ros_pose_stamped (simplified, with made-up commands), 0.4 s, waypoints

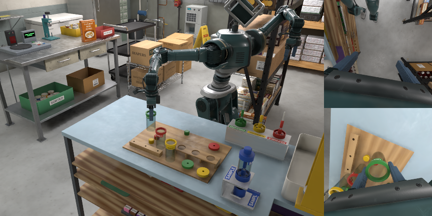R 11 -682 145, 0 -1 -100, -75 66 -1, 57. L 304 246 351, 0 0 -100, -1 100 0, 110. Base. Camera 963 -1516 861, -64 61 -47, 69 73 1
right_pose: {position: {x: 0.0114, y: -0.6823, z: 0.1446}, orientation: {x: 0.411, y: -0.912, z: 0.006, w: 0.002}}
right_gripper: {position: 0.0566}
left_pose: {position: {x: 0.3036, y: 0.2464, z: 0.3510}, orientation: {x: -0.005, y: 1.000, z: 0.000, w: 0.002}}
left_gripper: {position: 0.1100}
base: {forward: 0.0000, left: 0.0000, turn_left: 0.000}

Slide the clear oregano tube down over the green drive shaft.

right_pose: {position: {x: 0.0727, y: -0.6211, z: 0.1950}, orientation: {x: 0.195, y: -0.981, z: 0.003, w: 0.004}}
right_gripper: {position: 0.0538}
base: {forward: 0.0000, left: 0.0001, turn_left: 0.000}
